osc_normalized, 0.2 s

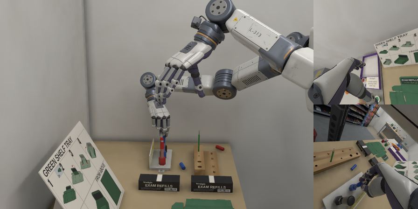R 403 -612 125, 0 -1 -100, 2 100 -1, 3, tips 14 37 124, 25 56 127, 6 53 125, -10 40 63, -21 39 57. L 626 -8 451, 0 0 -100, -100 0 0, 96, tips 15 12 123, 21 -106 124, 4 -106 125, -13 -107 122, -28 -104 102. Base. Camera 1090 915 718, -38 -88 -27, -92 40 0

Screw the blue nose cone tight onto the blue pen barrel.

[0.000, 0.001, -0.002, -0.001, 0.002, -0.631, 1.00, 0.000, 0.000, 0.000, -0.004, -0.012, -0.008, 0.000, 0.000, 0.000, 0.000, 0.000, -0.008, 0.001, 0.006, -0.001, 0.000, 0.000, 0.000, 0.000, 0.000, 0.000, -1.00, 0.000, 0.000, 0.000, 0.000, 0.000, 0.000, 0.000, 0.000, 0.000, 0.000, 0.000, 0.000, 0.000, 0.000, 0.000, 0.000, 0.000, 0.000]
